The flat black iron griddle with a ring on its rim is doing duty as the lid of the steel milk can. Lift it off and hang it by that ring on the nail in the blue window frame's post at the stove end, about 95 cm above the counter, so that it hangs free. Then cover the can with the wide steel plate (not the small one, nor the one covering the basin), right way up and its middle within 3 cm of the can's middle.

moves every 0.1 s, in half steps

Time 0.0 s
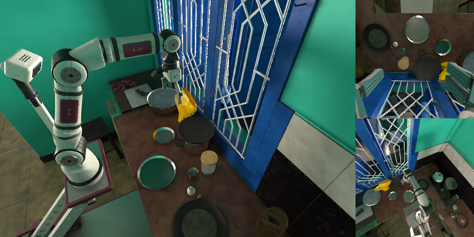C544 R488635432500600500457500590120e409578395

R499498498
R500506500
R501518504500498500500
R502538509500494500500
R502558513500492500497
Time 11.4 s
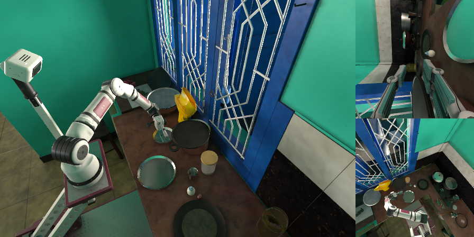C544 R471733456539514409490599511037e404655478

R519528509482500486500
R528524512483500487500
R539514516491500492500
R547504520498498497500
R551498519499498498500
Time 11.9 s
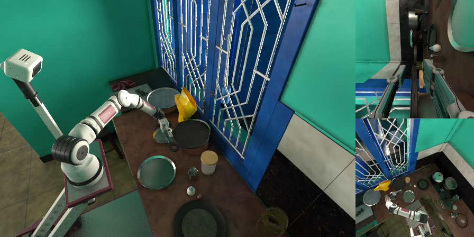C544 R478738460540501408500600500037e409674477

R551500519
R542500516
R528498512
R515496504
hold
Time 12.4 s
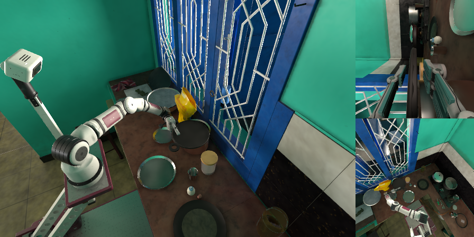C544 R489738465540500408500600500037e416683474

hold
R499498498500500500463
hold
R500498497
hold
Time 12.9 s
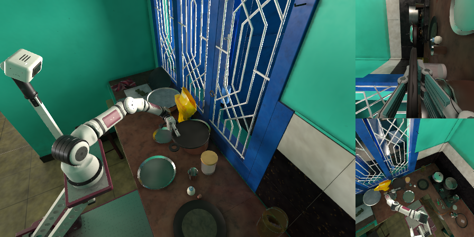C544 R489738465540500408500600500006e416683474

hold
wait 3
R499484496
R500470493
R498458494500500500500
R499458496
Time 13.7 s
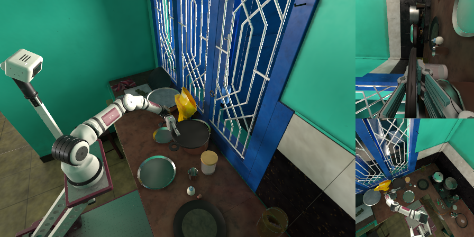C544 R489735464540501408497600500007e415677475

R499470496
R500482497
R499488498
R499490498500500493500
R499490496498500491500
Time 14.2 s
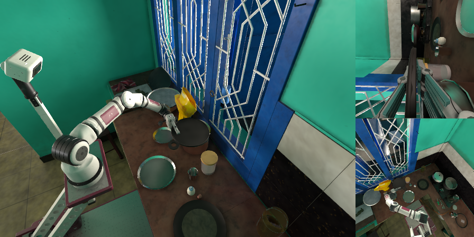C544 R489732464540501408498600500007e414674475

R498480491
R497464485500500493500
R495442476
R495422469
R497404462496502495500
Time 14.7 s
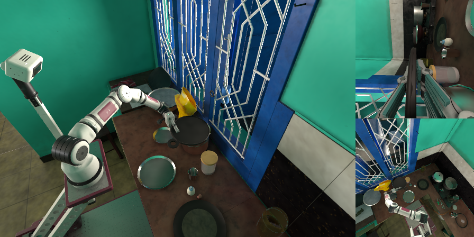C544 R488722459541500409499600500007e411662476

R501394457493502498500
R510392456490502503500
R519392459485502506500e505426479
R528394460480504510500e513440478
R533394461476504515500e515452479
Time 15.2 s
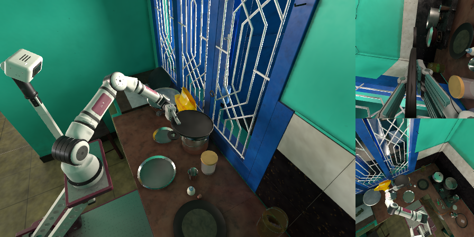C544 R492694449540494408489599488007e411640472

R537396463475504516500e512458479
R538398464473504515500e512464479
R542396462472504516500e512462476
R542396462473502517500e509460476
R540398463475502516500e506464478
